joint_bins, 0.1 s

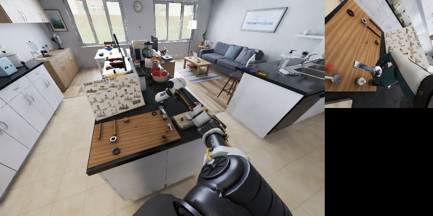R joints 30 50 89 71 -85 -51, 515 -462 143, 17 -13 -98, 64 77 1, 27, tips 16 25 124, 23 69 125, 5 66 125, -10 43 56, -22 42 51. Torso joints 419. Base. Head -42 38. Camera 57 -64 624, 58 -52 -63, -67 -74 0

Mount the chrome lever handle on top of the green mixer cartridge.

128 128 128 128 128 128 32 128 128 128 128 128 128 128 128 128 128 128 128 128 128 128 128 119 119 128 128 128
